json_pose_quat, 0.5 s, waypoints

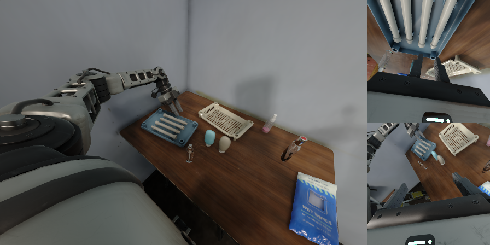R 391 -125 352, 10 77 -62, 86 -38 -34, 110. L 492 402 96, 8 -53 -85, 99 16 0, 28. Base. Head 39 43. Camera 104 52 506, 57 46 -69, 63 -78 0
{"right": {"position": [0.391, -0.125, 0.352], "rotation": [0.351, -0.792, -0.431, -0.254], "gripper": 0.110}, "left": {"position": [0.492, 0.402, 0.096], "rotation": [0.212, 0.624, 0.730, -0.181], "gripper": 0.028}, "base": [0.000, 0.000, 0.000], "head": [0.680, 0.755]}

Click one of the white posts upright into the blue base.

{"right": {"position": [0.390, -0.125, 0.352]}, "left": {"position": [0.498, 0.419, 0.085], "rotation": [0.211, 0.624, 0.731, -0.177]}}
